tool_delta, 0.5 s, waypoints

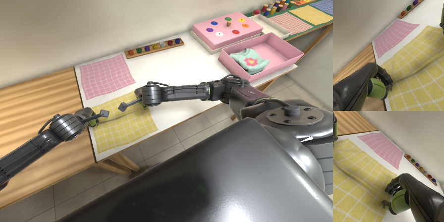R -113 554 351, -1 100 0, -47 -1 88, 23, tips 15 28 125, 21 65 126, 4 66 126, -13 65 122, -27 67 109. L -320 556 250, 0 100 -1, 43 0 -90, 0, tips 16 -44 121, 21 -57 124, 4 -55 124, -13 -53 122, -28 -55 109. Base. Head -27 60. Camera 570, 0 87 49, 100 0 0

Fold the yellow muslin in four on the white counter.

R500499503500500500501t500498500i500500500m500499500r500500500l500500500 L500500503t504470484i499519492m501509497r500502500l500502500 B500500500
